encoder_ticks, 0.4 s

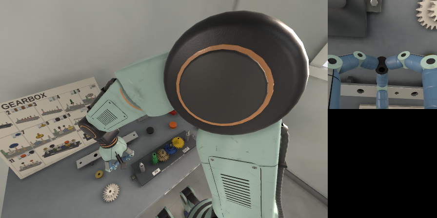R joints -26 7 117 -7 46 -32, 344 170 41, -1 -1 -100, 47 88 -1, 12, tips 0 -15 132, 12 7 133, -12 7 133. Torso joints 165. Base. Camera 46 161 569, 58 -43 -69, -60 -80 0
1752,2127,3384,1969,2574,1689,12,0,-15,132,12,7,133,-12,7,133,165,0,0,2048

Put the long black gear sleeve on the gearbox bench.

1738,2187,3371,1962,2524,1712,0,0,-11,129,5,2,128,-4,2,127,165,0,0,2048
